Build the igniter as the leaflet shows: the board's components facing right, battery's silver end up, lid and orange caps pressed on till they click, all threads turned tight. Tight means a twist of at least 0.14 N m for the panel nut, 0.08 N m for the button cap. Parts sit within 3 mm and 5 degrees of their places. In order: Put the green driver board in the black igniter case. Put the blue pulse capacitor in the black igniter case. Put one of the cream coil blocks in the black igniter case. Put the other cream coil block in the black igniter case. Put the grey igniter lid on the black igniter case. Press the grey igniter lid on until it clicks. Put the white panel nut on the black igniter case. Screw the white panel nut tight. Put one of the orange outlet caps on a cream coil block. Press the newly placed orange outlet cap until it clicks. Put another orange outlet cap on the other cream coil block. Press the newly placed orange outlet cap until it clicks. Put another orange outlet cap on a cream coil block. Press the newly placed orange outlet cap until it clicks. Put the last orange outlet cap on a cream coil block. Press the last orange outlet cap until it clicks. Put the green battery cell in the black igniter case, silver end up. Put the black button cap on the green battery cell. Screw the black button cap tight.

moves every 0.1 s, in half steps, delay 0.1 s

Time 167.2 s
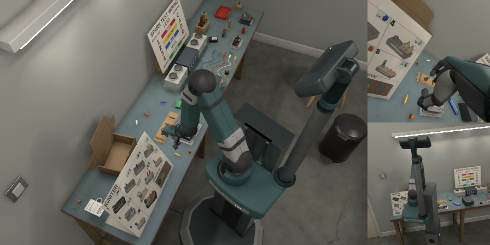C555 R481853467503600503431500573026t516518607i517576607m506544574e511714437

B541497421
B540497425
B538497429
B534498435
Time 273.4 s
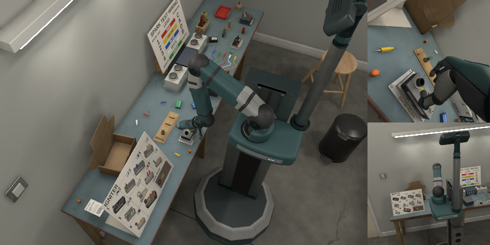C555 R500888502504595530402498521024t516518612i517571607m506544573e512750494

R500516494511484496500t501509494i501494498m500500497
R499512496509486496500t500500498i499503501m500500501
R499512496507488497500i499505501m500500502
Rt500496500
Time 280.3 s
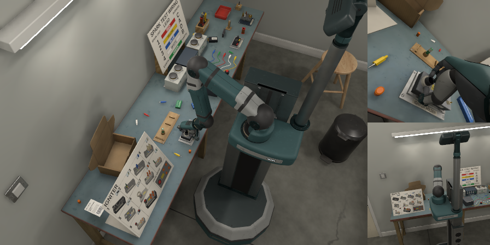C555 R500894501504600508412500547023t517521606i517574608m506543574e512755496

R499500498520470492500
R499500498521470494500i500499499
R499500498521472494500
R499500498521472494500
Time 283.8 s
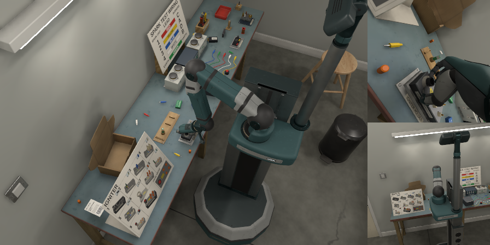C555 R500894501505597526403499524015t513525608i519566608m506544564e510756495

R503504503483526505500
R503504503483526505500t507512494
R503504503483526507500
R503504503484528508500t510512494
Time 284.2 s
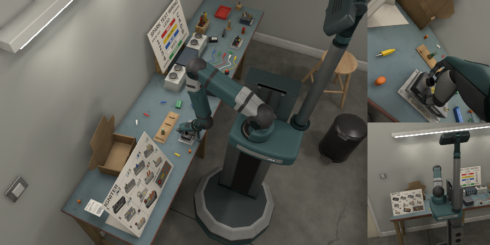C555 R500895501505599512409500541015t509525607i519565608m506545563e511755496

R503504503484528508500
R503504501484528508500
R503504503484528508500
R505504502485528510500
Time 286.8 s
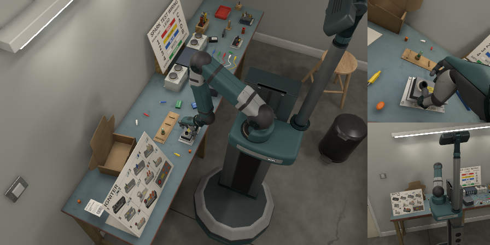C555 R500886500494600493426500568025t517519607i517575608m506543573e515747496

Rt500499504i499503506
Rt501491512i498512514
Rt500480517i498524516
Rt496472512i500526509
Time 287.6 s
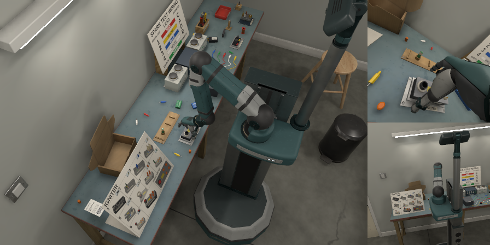C555 R500886500494600493426500568071t516488623i515606624m506543574e515747496

Rt499509501i500494502
R501500502502498499500t500512501i500488501
R501500504504496499500t500512501i500487501
R502500506504494499500t500512500i500489500
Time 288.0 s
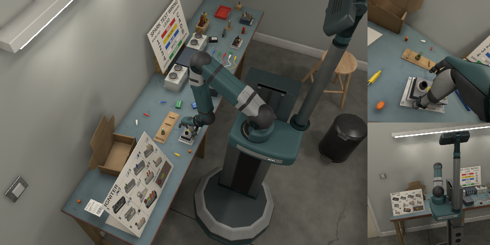C555 R500886500494600494425500567054t516499624i515593626m506543574e515747496

R502500506505494496500t500512500i500490500
R502500506505494496500t500513500i500488500
R502498506505494496500t500512500i500489500
R502498506505492496500t500511500i500489500
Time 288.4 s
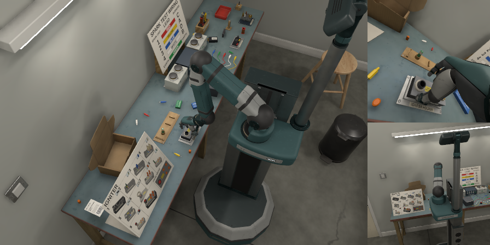C555 R501886502497600498422499563034t515513624i515580626m506543574e516747496

R503500507507492495500t500509500i500488500
R503500507507492497500t500509500i500493500
R503500507507492497500t500507500i500494500
R502500506507492495500t500503500
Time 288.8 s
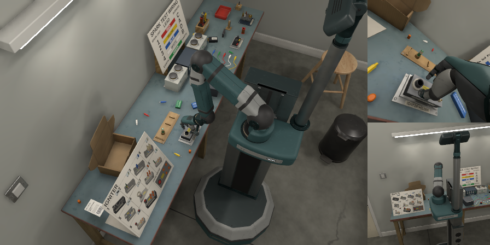C555 R502886504500600502419498558018t515524625i516570626m506543574e516747497

R503500507507492495500t500500499
R503498507507492495500t500504499i500493499m500500499
R505498507507492495500t500502500i500499500m500500501
R505500507507492495500
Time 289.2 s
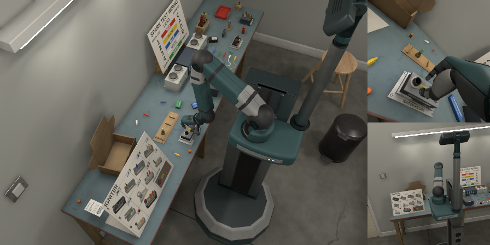C555 R502886505503600507415499553012t516527624i516565625m506543574e517746498

R503500507507492495500m500500501
R502500506507492495500
R502500506507492495500
R502500506507492495500
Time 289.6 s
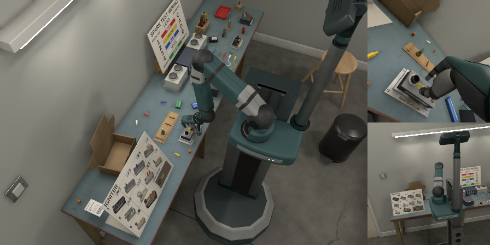C555 R503886507506599512412499547014t515526624i516567626m506543575e517746498

R502500506505492496500
R502498506506494498500
R502498506506494498500
R502500506503494497500
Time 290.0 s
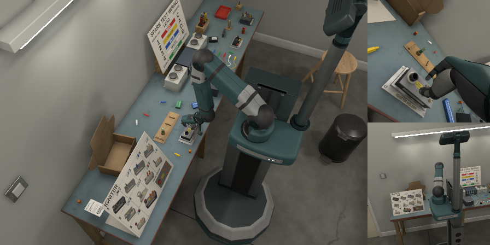C555 R504886508507598517409499542014t515526624i516567626m506543575e518746499

R501500504503496497500
hold
hold
hold
R500510500
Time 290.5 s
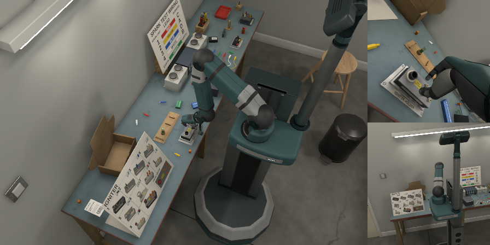C555 R504886509508598518409500541014t515526624i516567626m506543575e518746499

R500520500
R500522500
R502518499
R500512500
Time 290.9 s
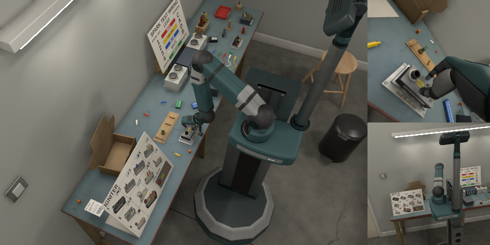C555 R504889509508598518409500541014t515526624i516567626m506543575e516750500

R500510500
R500512500
R500516500
R500520500
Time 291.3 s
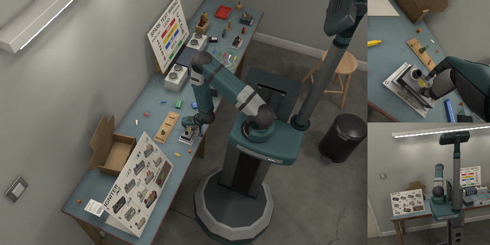C555 R504890509508598518409500541014t515526624i515567625m506543575e516751500

R502522499i499501500
hold
hold
R501522502i500501500
hold
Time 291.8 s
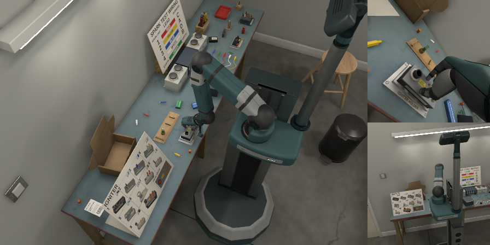C555 R504890508508598518409500541014t514527624i515567625m506543575e516751500

Rt501500501
hold
R500518500t501504500i501496500m500500498
R500502500t501508498i501492498m500500497
R500482500m500500497
R500464500t501505499i501495499m500500497
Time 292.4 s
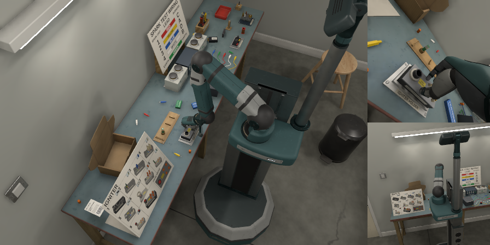C555 R504890509509598517409501541007t515531623i516563624m506543572e517749500

R502456499t499493502i499506502m500500502
R500472500t499492502i499507502
R500490500m500500502
Rm500500501
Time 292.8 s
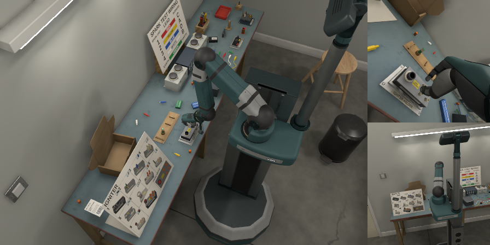C555 R504883509508598518409500541012t515528624i515566625m507543573e519743498

R500500500
R500498496t500501500i500499500
R500494474498496501500
R500488446496492501500
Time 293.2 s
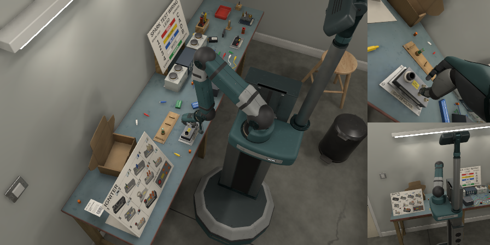C555 R504882508508598518409500541013t515527625i515567625m507543574e518742497

R500488418494488502500
R501492399493484503500
R500502390493480503500
R499516395491480504500
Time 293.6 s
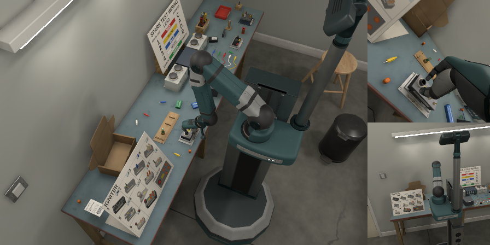C555 R504880490505599514405500531012t515527624i515566625m507543574e511743485

R500532423493486503500
R501540454496492500500
R500528478497496499500
hold
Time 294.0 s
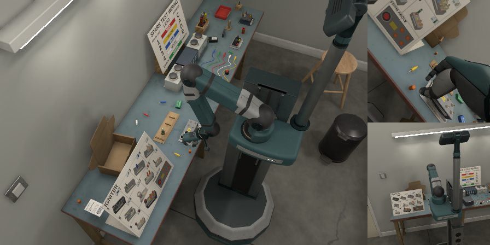C555 R505887476503599511402500522012t515527624i515566625m507543574e504751479

hold
hold
R500516500
R501532502
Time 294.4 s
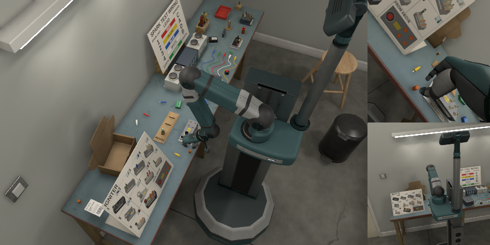C555 R505887476503599510402500522012t515527624i515566625m507543574e503753479

R501540504500502500500
R500538504
R501534502
R501528502
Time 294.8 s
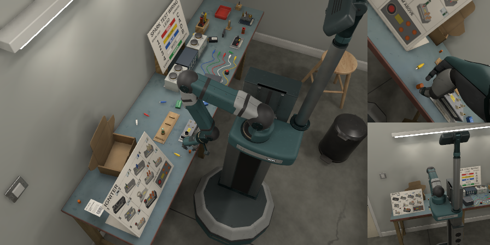C555 R505896476503599510403500523012t515527624i515566625m507543574e501762480

R501518502
hold
hold
Rt500505500i500496500
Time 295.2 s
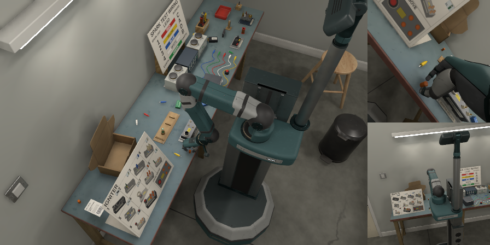C555 R505899476503599510403500523012t515527624i515566625m507543574e500764481

hold
Rt500505500i500495500
Rt500505500i500495500
Rt500505500i500495500
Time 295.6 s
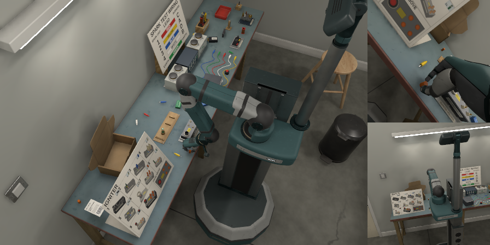C555 R505899476503599510403500523004t515533625i515561625m507543574e500764481

Rt500505500i500495500
Rt500502499i500497499
Rt501506498i501494498m500500498
Rt501507497i501494497m500500497
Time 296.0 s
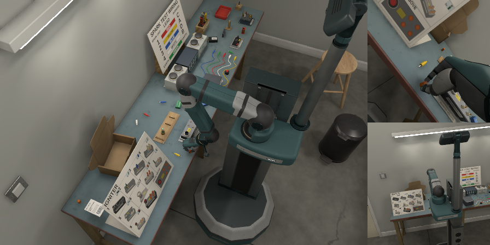C555 R505899476503599510403500523002t515534625i516559626m507543574e500764481

Rt501508498i501493498
Rm500500497
Rm500500497
Rm500500497
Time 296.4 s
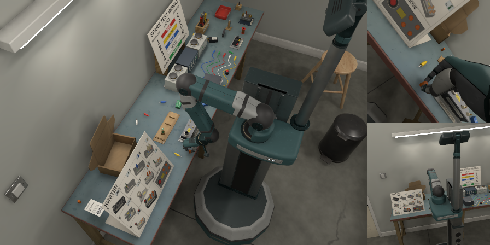C555 R505899476503599510403500523002t515535624i516559626m507544570e500764481

R500496500
R500478500m500500497
R500458504500502500500
R501444523500508500500
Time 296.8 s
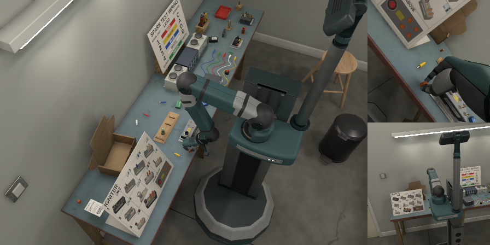C555 R505894477503599510403500523002t515535625i516559626m507544567e502759481

R499440546500516500500m500501498
R496442566500520500500
R496452581500524500500
R497468591500526500500
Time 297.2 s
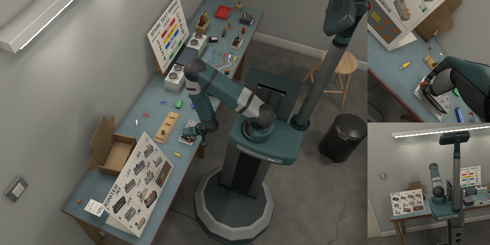C555 R504882489504599510407500537002t515535625i516559626m507545565e512744488

R498482598500526500500
R497490600500524500500
R499498595500522500500
R500510571502514499500
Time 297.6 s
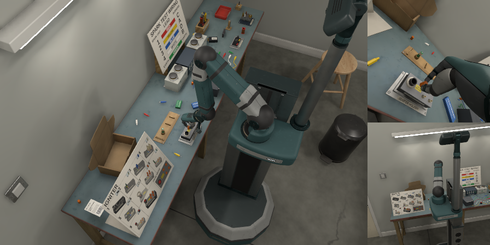C555 R503880509505600508415500553002t515535625i516559626m507545565e521739497

R502520542502508499500
R501516519
hold
hold
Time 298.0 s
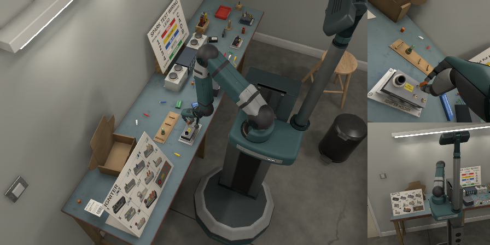C555 R503883515506599509417500556002t515535625i516559626m507545565e522742501

hold
R502506499501502504500
R504512499502504506500
R504518499
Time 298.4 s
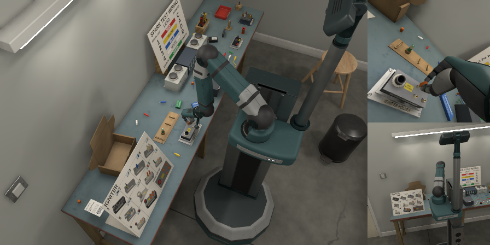C555 R503884515504599509418498557002t515535625i516559626m507545565e521744502

R502518499501500502500
R500512500
hold
hold
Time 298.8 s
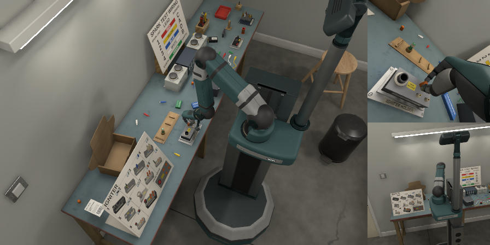C555 R503887515503599510418497557002t515535625i516559626m507545565e520747503

R502500499
R502500499500500500500
hold
R500500500t500504499i500496499
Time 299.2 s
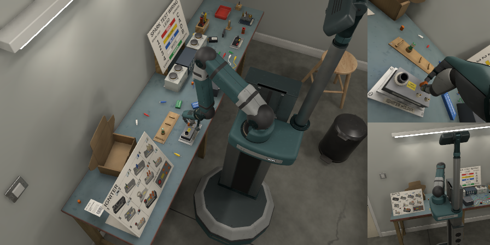C555 R504887515503599510418497557002t515535625i516559626m507545565e521747503

Rt500499500i500499500
Rt500498500i500502500
Rt500496500i500504500
Rt500494500i499506500m500500502
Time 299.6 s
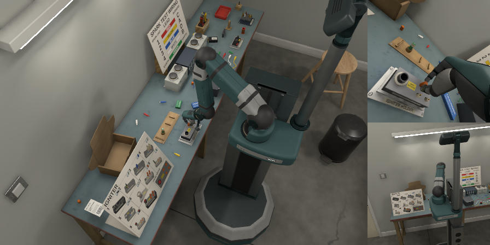C555 R503887515503599510418497557005t515533625i516561626m507545565e521747503

hold
Rt500497500m500498505
Rm500498505
Rm499500503
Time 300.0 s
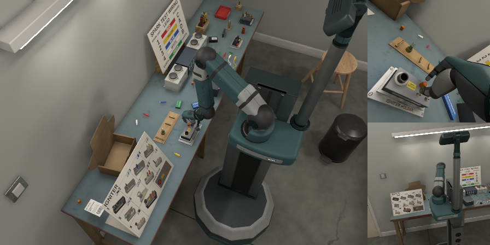C555 R503887515503599510418497557011t515528625i515566626m507543569e521747503

Ri500499500m499500502
R500496500m500500502
R500488500m500500502
R500484500m500500502
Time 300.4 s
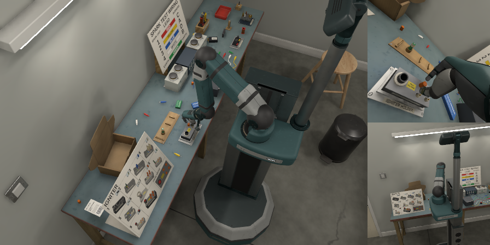C555 R503886515503599510418497557011t515528625i515566626m506543572e521746502

R498484501m500500502
R499490503m500500502
hold
Rm500501501
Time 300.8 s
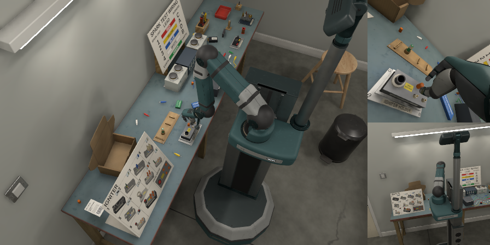C555 R503883515503599510418497557011t515528625i515565626m506543574e522744502

Rt500506500i501493500
hold
Rt500506500i501492500
Rt500506500i500495500
Rt500502499i500497499
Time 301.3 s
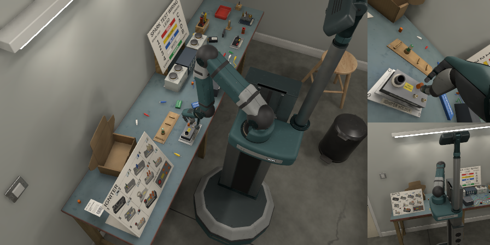C555 R503883515503599510418497557002t515534625i516558626m507544574e522744502

Rt501506498i501493497m500500499
Rt500502500i500499500m499500500
R500506500
R500512500
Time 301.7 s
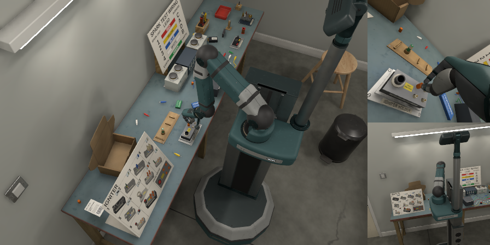C555 R503884515503599510418497557000t515538624i516555626m506544574e522744502

R500512500
R500508500m501500500
Ri500500499
hold
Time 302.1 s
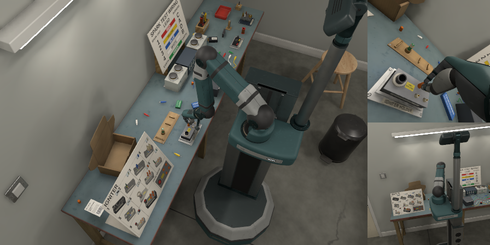C555 R503885515503599510418497557000t515538625i516555626m506544574e521746502

hold
Rt500501500
hold
R500504500
R500508500t501500500
